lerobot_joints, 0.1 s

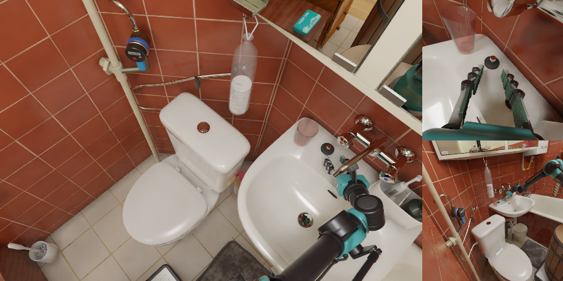R joints 9 49 126 50 64 -69, 1096 -5 851, 54 61 -58, 74 -67 -1, 44. Camera 524 -7 1838, 28 32 -90, 74 -67 -1
{"j1.pos": 9.1, "j2.pos": 49.2, "j3.pos": 126.1, "j4.pos": 50.0, "j5.pos": 63.8, "j6.pos": -69.2, "grip.pos": 38}

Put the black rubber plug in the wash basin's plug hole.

{"j1.pos": 9.0, "j2.pos": 49.3, "j3.pos": 126.0, "j4.pos": 50.0, "j5.pos": 63.3, "j6.pos": -69.1, "grip.pos": 38}
